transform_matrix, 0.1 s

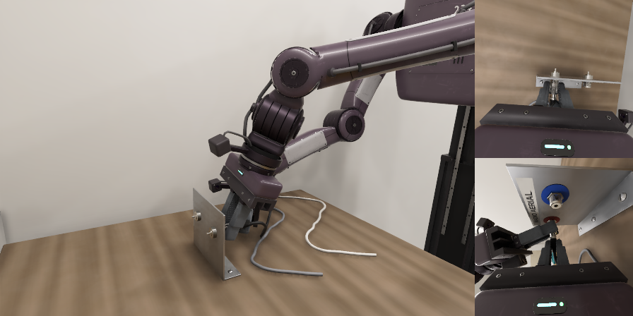R 641 41 875, 52 85 -12, 1 -14 -99, 9. L 678 51 877, 34 -15 -93, 8 -98 19, 17. Camera 861 511 1133, -38 -89 -25, -92 39 2
right matrix: 0.857 0.007 0.516 0.641 -0.510 -0.142 0.849 0.041 0.079 -0.990 -0.118 0.875; gripper: 0.009
left matrix: 0.938 0.083 0.337 0.678 0.142 -0.978 -0.154 0.051 0.316 0.193 -0.929 0.877; gripper: 0.017

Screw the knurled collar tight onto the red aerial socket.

right matrix: 0.855 0.008 0.518 0.642 -0.511 -0.143 0.847 0.040 0.081 -0.990 -0.118 0.875; gripper: 0.000
left matrix: 0.945 0.085 0.317 0.679 0.060 -0.994 0.087 0.049 0.322 -0.063 -0.945 0.877; gripper: 0.010
